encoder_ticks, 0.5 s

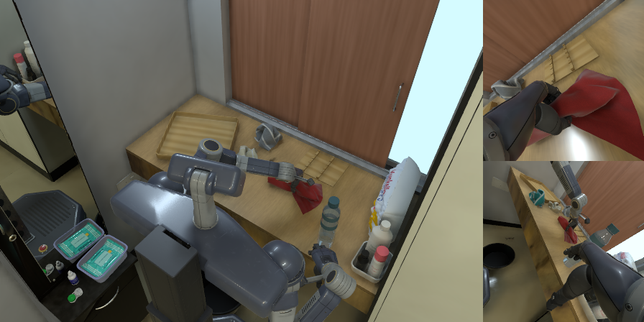R joints -50 -25 93 136 77 -100 -41, 293 -231 932, 15 15 -98, 71 67 21, 96, tips 15 -12 123, 21 105 125, 4 106 125, -13 107 122, -28 104 102. L joints 11 79 -105 60 48 -58 78, 650 60 815, 1 0 -100, -98 -18 -1, 21, tips 15 -31 124, 21 -69 125, 4 -66 125, -13 -74 121, -28 -66 109. Torso joints 550. Base. Camera -453 -498 2235, 55 43 -72, 60 -80 -1
1474,1769,3106,3599,2923,909,1577,96,15,-12,123,21,105,125,4,106,125,-13,107,122,-28,104,102,2176,2943,856,2728,2599,1390,2934,21,15,-31,124,21,-69,125,4,-66,125,-13,-74,121,-28,-66,109,550,0,0,2048

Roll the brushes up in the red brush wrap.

1474,1769,3106,3598,2923,909,1577,96,15,-12,123,21,106,124,4,106,125,-13,106,122,-28,105,102,2185,2958,868,2748,2607,1371,2928,22,16,-30,124,21,-69,126,4,-66,126,-13,-75,121,-28,-64,109,550,0,0,2048
